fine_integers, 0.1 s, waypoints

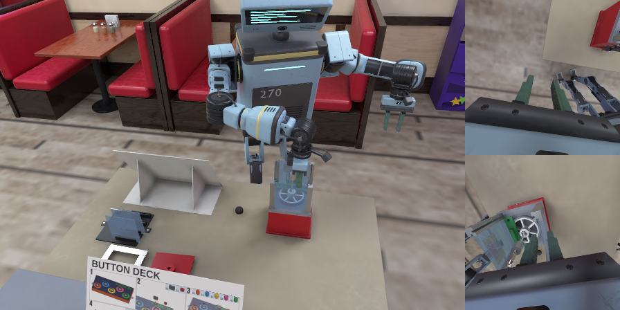R 536 -51 271, 0 0 -100, 93 -36 0, 20. L 376 365 345, 15 -7 -99, -42 -91 0, 36. Base. Camera 1439 -381 1074, -81 9 -58, 14 99 -5
53619,-5149,27065,25932,17732,-44,1986,37626,36549,34454,30191,-6723,2593,3558,0,0,0

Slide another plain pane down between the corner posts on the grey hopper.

53619,-5149,28465,25944,17743,-103,1986,37584,36546,34408,30191,-6721,2591,3558,20,-15,-8
